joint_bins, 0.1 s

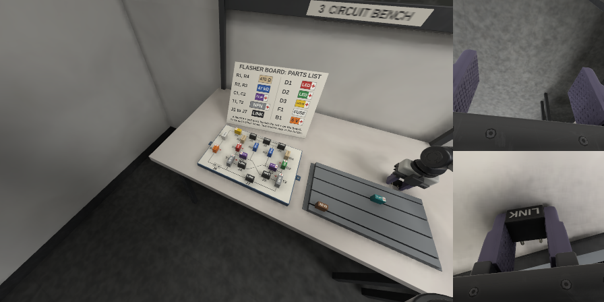R joints 70 110 -97 84 100 -65 -143, 189 -770 -5, 0 0 -100, -92 -40 0, 32. L joints 116 62 -100 85 101 -104 64, 526 452 263, 0 0 -100, 64 -77 0, 94. Torso joints 230. Base. Head -25 52. Camera 228 -32 553, 56 -26 -79, -42 -91 0

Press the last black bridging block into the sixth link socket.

128 129 130 129 128 126 128 1 128 128 128 128 128 128 128 255 128 128 128 128 128 128
